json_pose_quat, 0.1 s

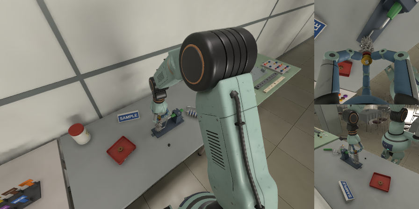R 476 15 153, -1 0 -100, -94 -34 1, 24, tips 0 -19 131, 17 10 133, -18 9 133. Base. Camera 46 182 755, 65 -24 -73, -35 -94 0
{"arm": {"position": [0.476, 0.015, 0.153], "rotation": [0.002, 0.819, -0.574, -0.002], "gripper": 0.024, "thumb": [0.000, -0.019, 0.131], "index": [0.017, 0.010, 0.133], "middle": [-0.018, 0.009, 0.133]}, "base": [0.000, 0.000, 0.000]}

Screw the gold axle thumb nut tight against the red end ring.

{"arm": {"rotation": [0.003, 0.820, -0.573, -0.003], "gripper": 0.029, "thumb": [0.000, -0.023, 0.131], "index": [0.019, 0.012, 0.133], "middle": [-0.020, 0.011, 0.133]}}
